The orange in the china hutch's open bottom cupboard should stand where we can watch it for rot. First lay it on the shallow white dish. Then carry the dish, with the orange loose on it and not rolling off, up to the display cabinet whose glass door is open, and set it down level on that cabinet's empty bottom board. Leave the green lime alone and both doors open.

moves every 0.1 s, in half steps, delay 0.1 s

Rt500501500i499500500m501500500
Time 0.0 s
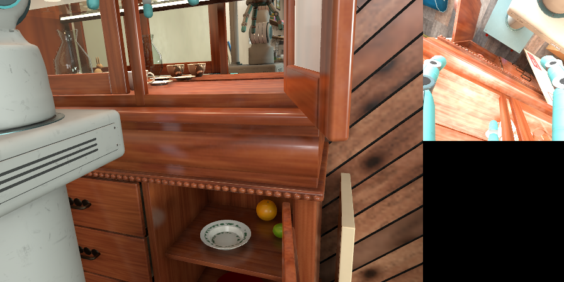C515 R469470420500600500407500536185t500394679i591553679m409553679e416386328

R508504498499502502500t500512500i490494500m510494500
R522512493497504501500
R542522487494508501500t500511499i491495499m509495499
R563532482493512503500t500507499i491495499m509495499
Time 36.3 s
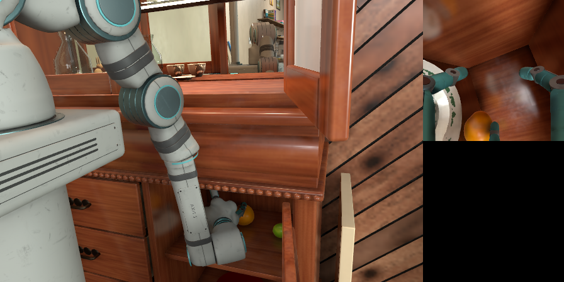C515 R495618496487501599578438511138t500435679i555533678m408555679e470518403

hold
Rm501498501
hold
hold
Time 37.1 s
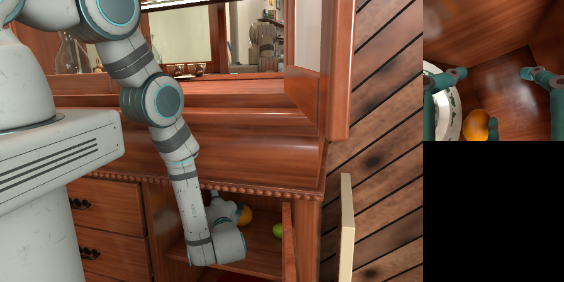C515 R496618495487501599578439511133t500435679i555533678m414549683e470516403

R559498484492506512500
R574512487491506513500
R573522489491506513500
R557522490493506510500
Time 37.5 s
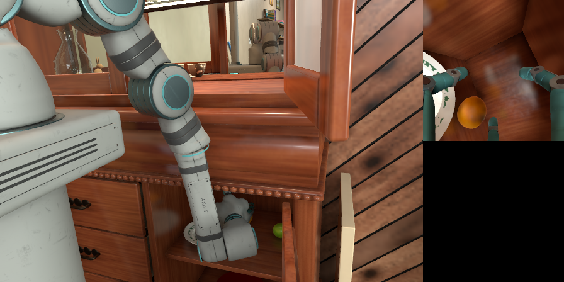C515 R507617492490505599583445511133t500435679i555533678m413549683e476514401

R538516494496504507500e504518483
R519508496e500508490
R507502500497502501500e499500497
R500500500e499496502
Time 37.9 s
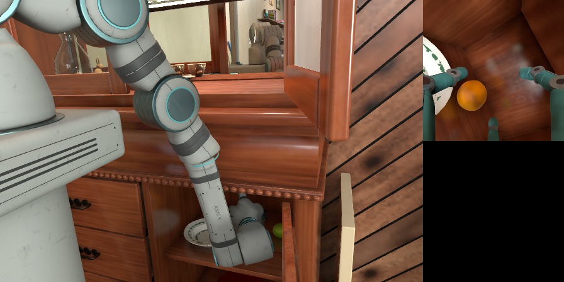C515 R516620491492508599586450511133t500435679i555533678m413549683e478518397

hold
Rt500505500i497497500m496503496
Rm506497501
hold
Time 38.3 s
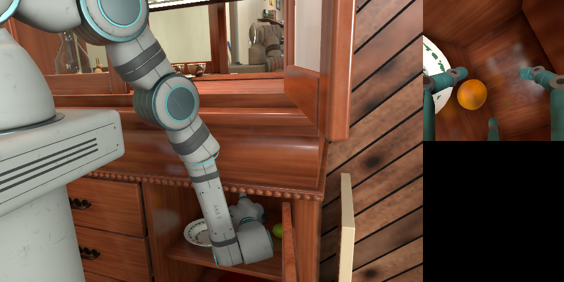C515 R516621491493509599586450511133t500436679i555532679m413550682e478518397

Rm511494502
Rm508496501
Rm507496500
Rm508496500
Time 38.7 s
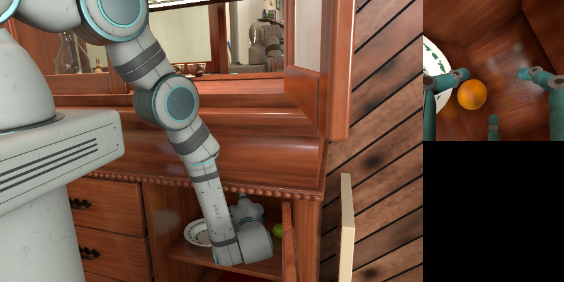C515 R516621491493509599586450511120t500440679i553530679m423544684e478518397

Rm508496500
Rm508496500
Rm507496499
Rm507496499
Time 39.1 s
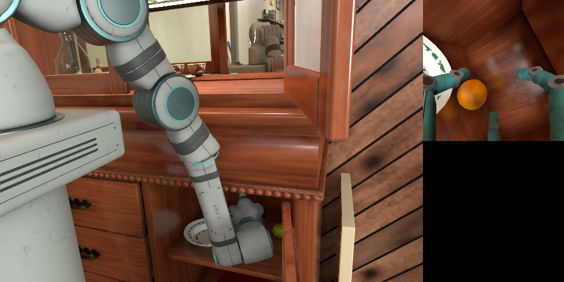C515 R516621491493509599586450511114t500440679i553530679m432540683e478518397

Rm506496498
Rm506496498
Rm506496498
R504504501499500504500m507496498
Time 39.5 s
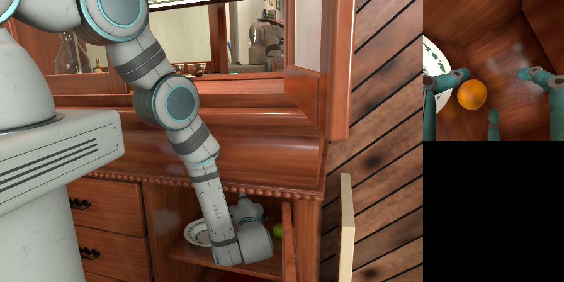C515 R516621491493509599586450511107t500440679i553530679m440535682e478518397

R506508502495500511500m506497498
R511514502492500516500
R517516504489500519500m502499499
R516520501488500521500
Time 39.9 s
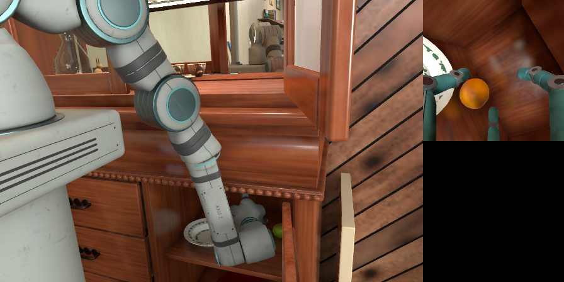C515 R518622491492512599589457512102t500440679i553530679m447531679e479518397

R517520504488500521500
R512522515490500518500
R513518528493502510500
R505516535497500505500
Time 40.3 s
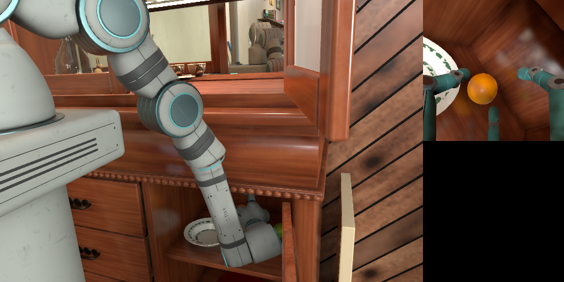C515 R520628493490518598595472515101t500440679i553530679m448530679e480521396

R495520533
R496514531
R498512525
R500508514
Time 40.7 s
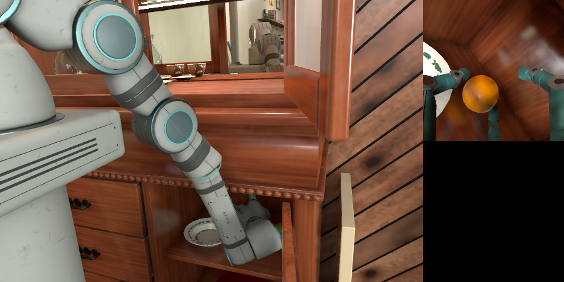C515 R521631500489519598595475516101t500440679i553530679m448530679e476529397

hold
hold
hold
Rt500506500i495498500m505497500
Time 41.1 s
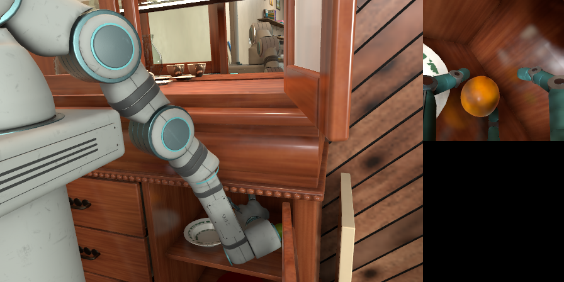C515 R521632502489519598596475515101t500440679i553530679m448530679e474531397

Rt500512500i490494500m510494500
Rt500512500i490494500m510494500
Rt500512500i490494500m502499500
Rt500499500i490494500m498500500
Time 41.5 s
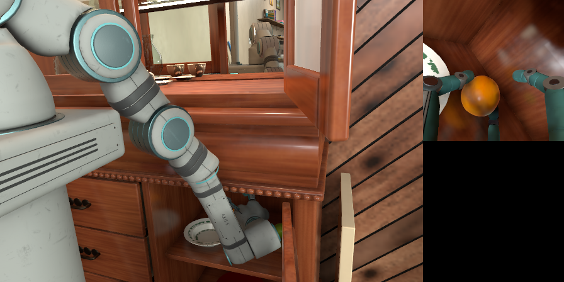C515 R521632502489519598596475515084t500449679i544525679m454528679e474531397

Ri490495500
Rt500503499i498499499m508494498
Rt500510498i497499498m512492497
Rt500513497i495497497m515491496
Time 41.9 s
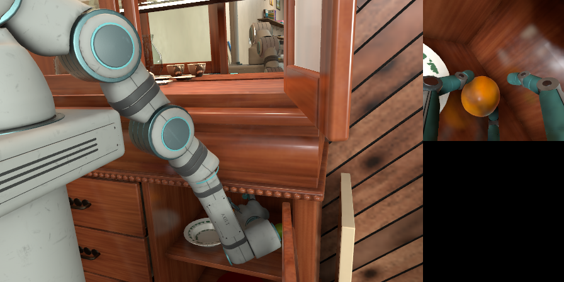C515 R521632502490519598596475515078t500449679i535520678m453528679e474531397

Rm513491497
Rt500512497i495497498m513489497
Rm512488497
Rm511487497
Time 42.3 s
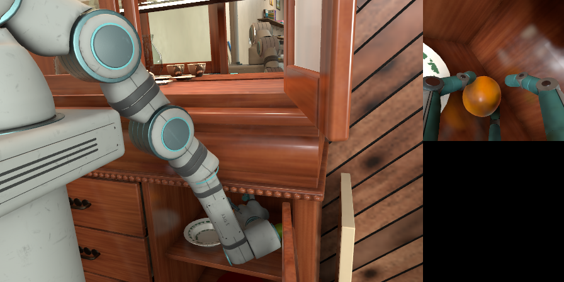C515 R521632502489519598596475515070t500453679i530517675m457529679e474531397

R500496500
R498490496504500498500
R494482491509498494500
R489470481516496491500
R485460476522494488500
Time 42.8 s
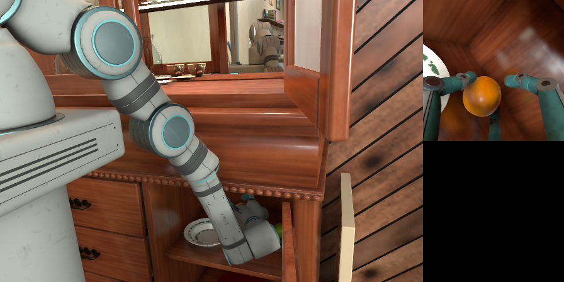C515 R520630501489517598595472515069t500453679i529517675m457529679e475530397

R473462472518494483500t500510498m510487497
R461468471511494476500
R456476475503494473500e499452504
R450488478498496474500e497450508
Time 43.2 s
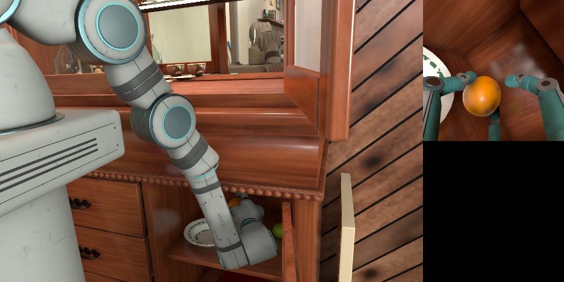C515 R514622495487507599590458514069t500453679i529517675m456528679e476524396

R446494480494496474500e504440522
R443496481490498469500e504430529
R442496482485498468500t500510497m510487496e493428532
R441498484481500470500
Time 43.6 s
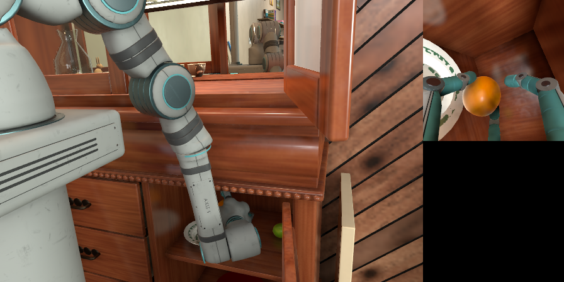C515 R503621490488514598579441518069t500453679i529517675m456528679e476511401

R446498487481500470500
R450500488481500475500
R460500492483500479500
R472500495488498485500
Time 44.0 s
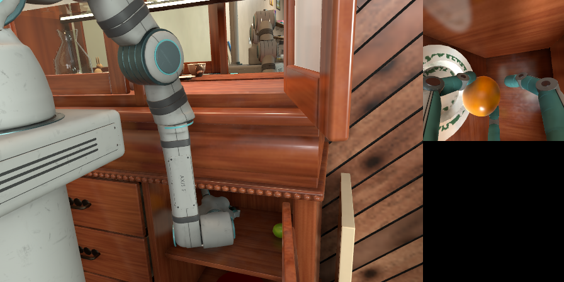C515 R491621486493530595564428527069t500452679i529517675m456527679e470496407

R482500498493498493500
R492500497
hold
R498500499500500500500
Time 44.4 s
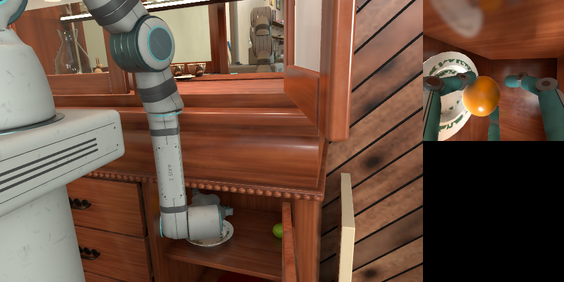C515 R487621486495536593559426532069t500452679i529517675m456527679e467491410

R500498500
R500498500
hold
hold
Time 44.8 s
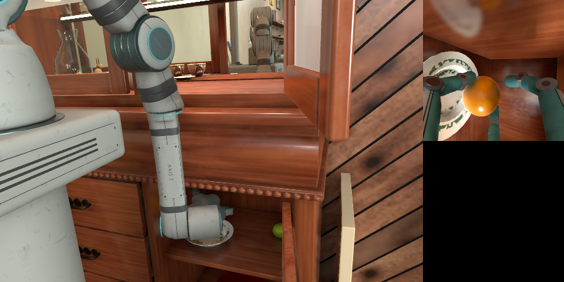C515 R487621486495536593559426532069t500452679i529517675m456527679e467491410

R498504499498500499500m510487497
R494508498496500495500
R492510497496500495500
R494510498496500495500
R496512499
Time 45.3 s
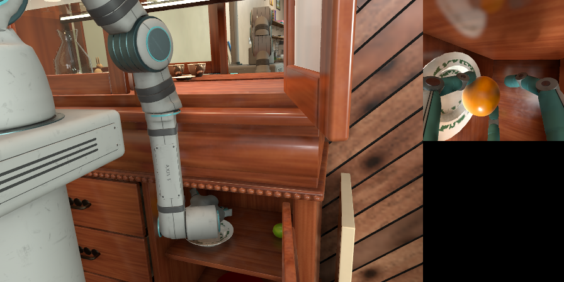C515 R486623485496538593557425533070t500452679i529517675m455527679e466491410

R497510501498502499500
R500506500
hold
hold
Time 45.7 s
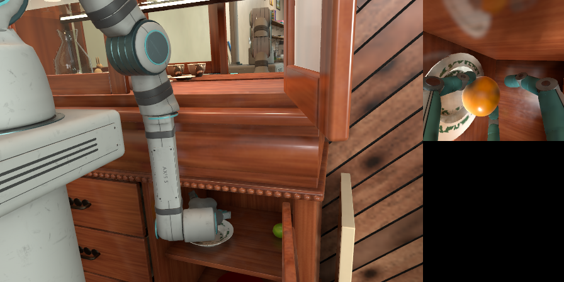C515 R486625485497539592556425534070t500452679i529517675m455526679e465493411

Rt500495500m497501500
Rt500493500m494504501
Rt500493500m494504501
Rt500493500m494504501
Rt500495500m494503500
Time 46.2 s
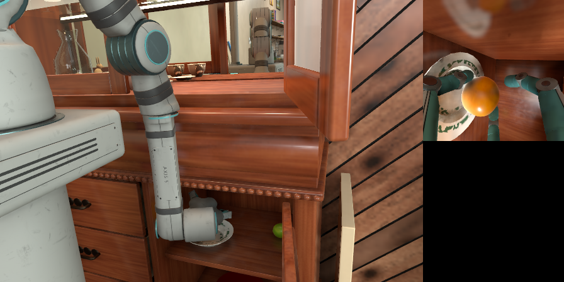C515 R486625485497539592556425534077t500446679i529517675m451529680e465493411

Rt500498500
Rm495502499
Rm496502499
Rm496502499
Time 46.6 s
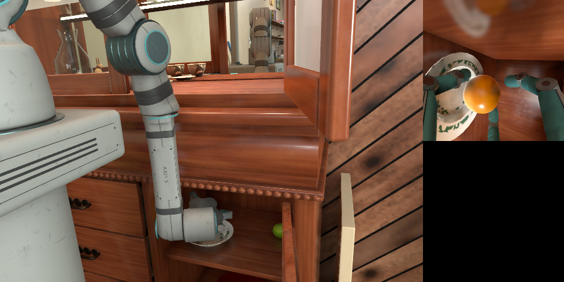C515 R486625485497539592556425534084t500442679i529517675m445532680e465493411

Rm496502499
hold
Rm498501500
R499500497
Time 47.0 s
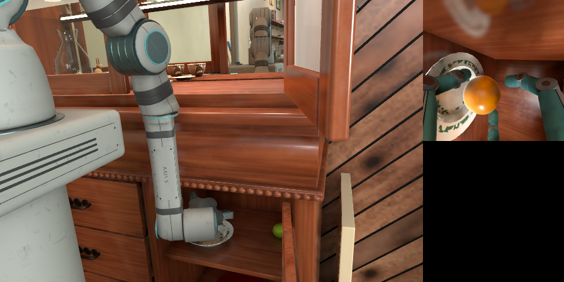C515 R486625485497539592556425534088t500442679i529517675m440534679e465493411

R501496488501502506500
R501492474500506510500
R500490457503510514500
R500490442505516521500
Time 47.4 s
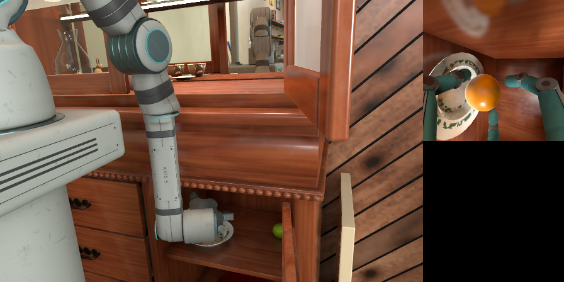C515 R486625482497539592560427533088t500442679i529517675m439535679e466492410

R498496438508518524500
R496504442510520524500
R493518447513524523500
R491528453514524522500
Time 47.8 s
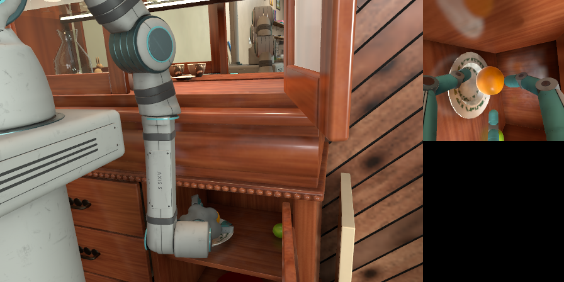C515 R486624470503535594575437521088t500442679i529517675m439535679e468492406

R489532459515522520500
R490528464515520517500
R492520473511516512500
R496512481507510507500
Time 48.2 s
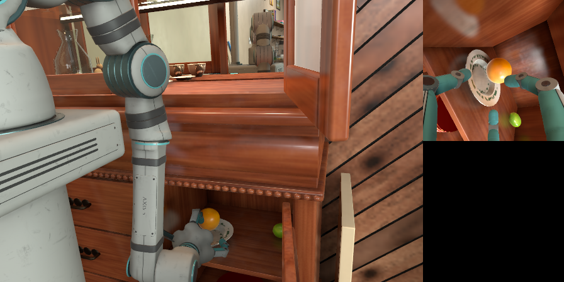C515 R484630461514526596586449501088t500442679i529517675m439535679e463504404

R498506492503506502500
R499502497
hold
hold
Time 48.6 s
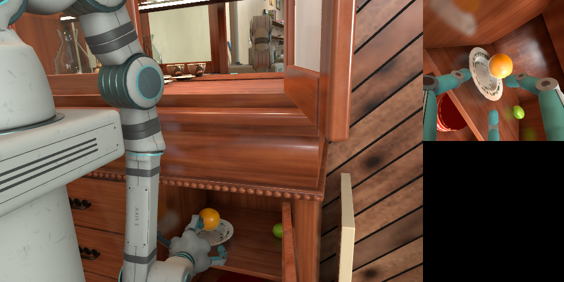C515 R484631458518523596587451495088t500442679i529517675m439535679e461508404

Rt500483500i492495502m490506500
Rt500476500
Rt500478500i483490491
Rt500485500i483490490
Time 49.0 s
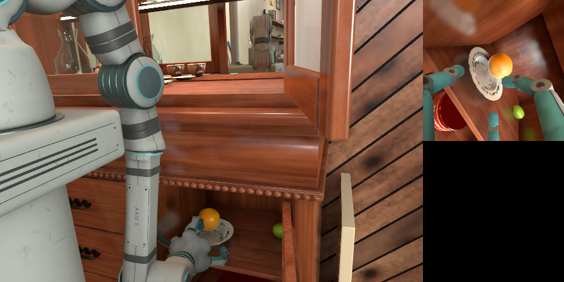C515 R484631458519523595587451495102t500424679i523513677m431540679e461508404

Ri483491490
Ri485491488
Ri485492487
Ri486492486
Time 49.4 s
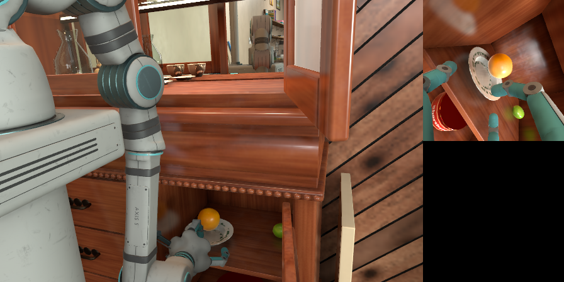C515 R484631458519523595587451495094t500414679i503501663m430541679e461508404

Ri487493485
Ri488493485
Ri489494484
Ri490494483
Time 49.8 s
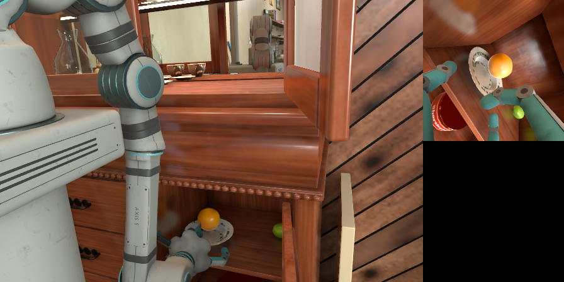C515 R484631458519523595587451495102t500414679i487493645m430541679e461508404

Ri493496485
R502502508i496497487
R504506519497500501500i498499490
R505510528494500501500i499500493
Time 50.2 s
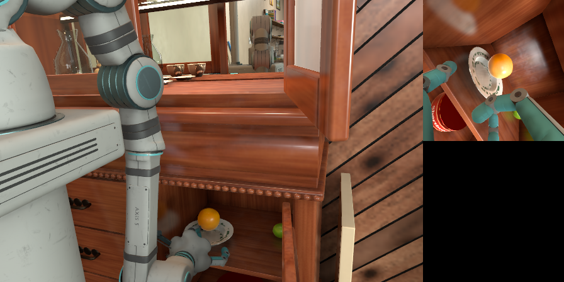C515 R484632459519524595587451495109t500414679i479488627m430541679e461508404

R507510536494500501500i500500496
R509510537494500501500
R507508536
R506504533497500501500
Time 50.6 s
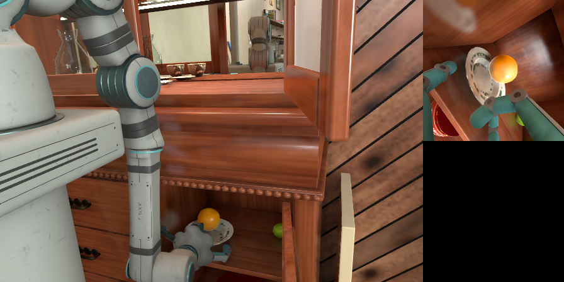C515 R486634467518527595588452497109t500413679i478488622m430541679e459508407

R505504532
R506500533
R507500529
R506500526
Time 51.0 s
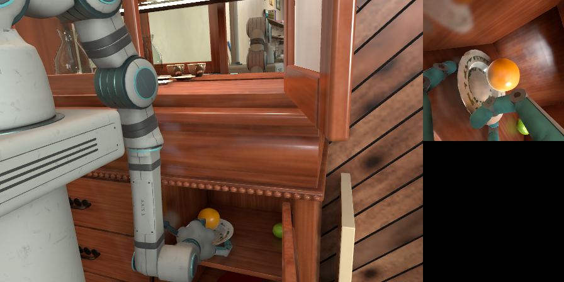C515 R487635474518528594588452497109t500413679i479488622m430541679e457509409

R505500528
R503500524t500501499
R503500517t500503498
R503500509
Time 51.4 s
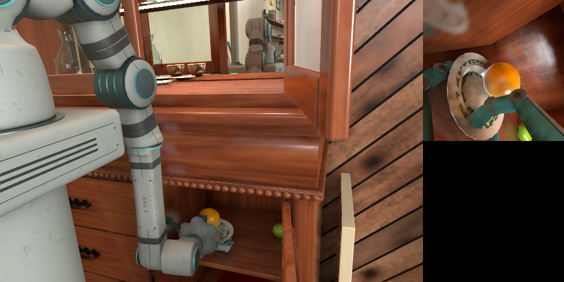C515 R488635479518528594588452497109t500414679i479488622m429541679e456509411

Rt500499500
hold
hold
R499498497503500499500t500502500
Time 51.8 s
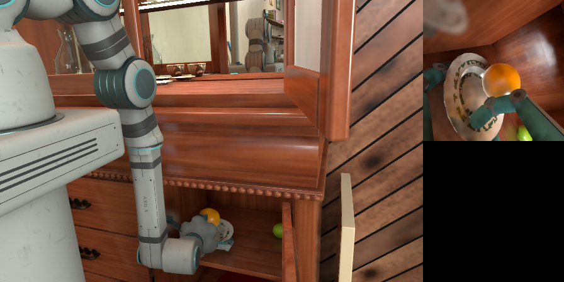C515 R488635480518528594588452497109t500414678i479488622m429541679e456509411

R498498496508500498500t500502500
R499498494511500498500
R499496494511500498500t500501500
R499496494511500498500m502500500
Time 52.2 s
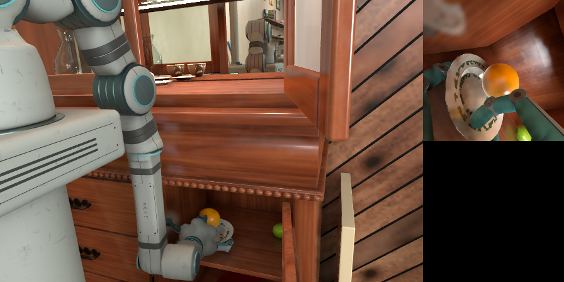C515 R488634479518522596587451495108t500416678i479488622m428541679e456512410

R499496497511500498500
R499492497511500498500t500501500m504500501
R499488497509500497500m505501501
R501486498i499500500
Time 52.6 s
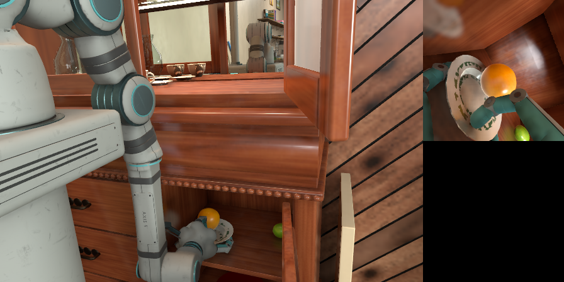C515 R488633478518515597587451491109t500415678i479488622m427540679e455517407

R500484500m505501500
R501482503
R500484500t500503500i498499499
R502486501
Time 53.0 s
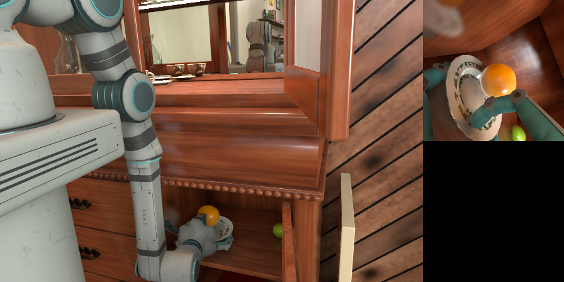C515 R488630478519514597586450490109t500415678i478488622m427540679e455515408

hold
R500498500503500499500
hold
hold
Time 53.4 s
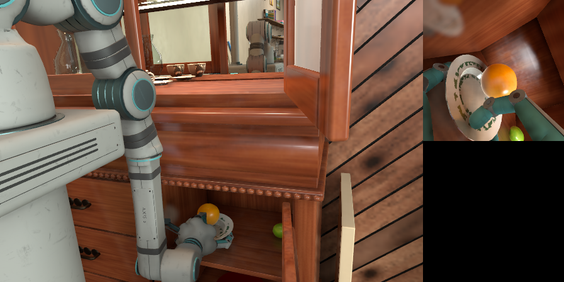C515 R488630478519513597586450490110t500416678i477487622m427540679e456514408

R501492503497500501500
R501486503
R502482501494502501500
R502482497494504501500
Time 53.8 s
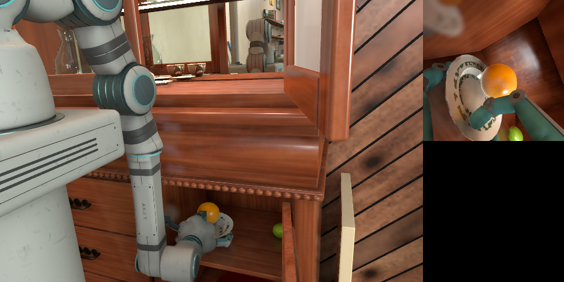C515 R488628479519515597586451491110t500416678i477487621m427540679e456512409

R506486487497508501500
R511492473499516502500
R514492461502522501500
R517492454503526499500
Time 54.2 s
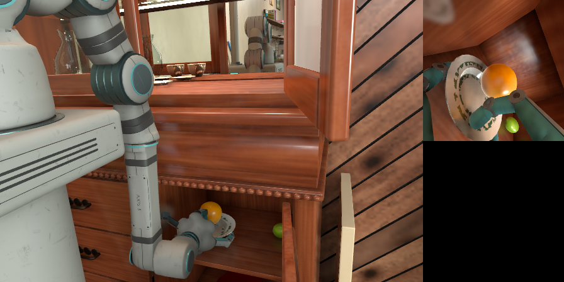C515 R490626474527518595586451485110t500416678i477487621m427540679e455507411

R519492443501532498500
R523490438501536498500
R525490435500538500500
R523490434502540501500
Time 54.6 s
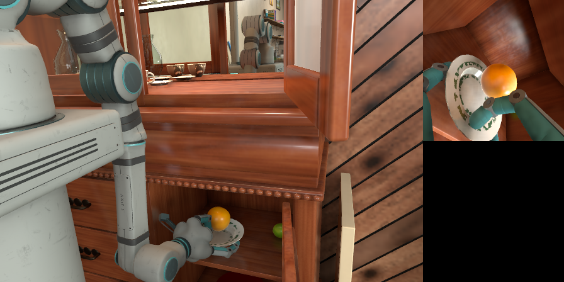C515 R496624461548518586580451465110t500416678i477487621m427540679e449506413

R520488434503540499500
R517488432501538498500
R513484431501538498500
R508480428501540498500
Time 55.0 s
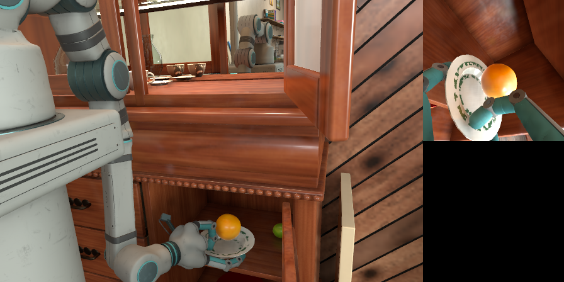C515 R501622446570518569567451444110t500416678i477487621m427540679e442505415

R503476427501540498500
R502474426500540500500
R499472427500540500500
R497472426501540498500
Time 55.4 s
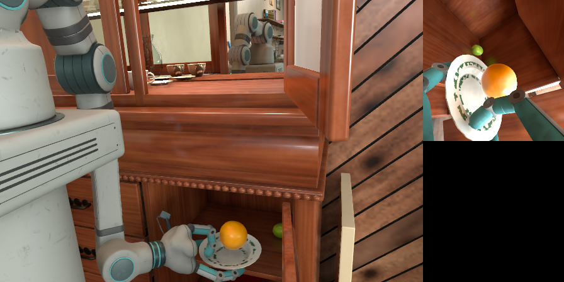C515 R502617429587519546549451428110t500416678i477487621m427540679e434501418

R497470423501540498500
R498464424501538498500
R499452427501538498500
R499438430500538500500
